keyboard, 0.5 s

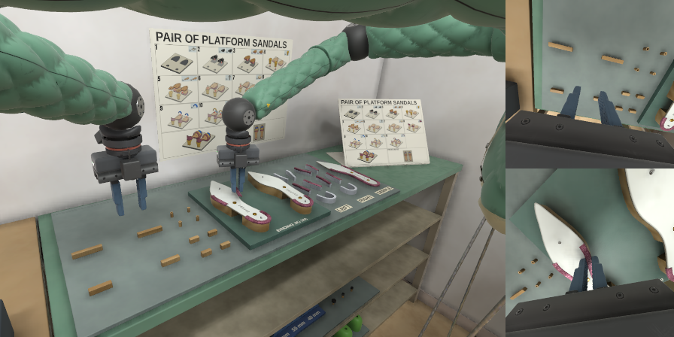R -29 363 754, 0 100 0, 97 0 25, 10. L -241 311 536, 0 100 0, 80 0 60, 34. Camera 441, 2 37 93, 100 -4 0

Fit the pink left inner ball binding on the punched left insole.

R> d1 f4 x4
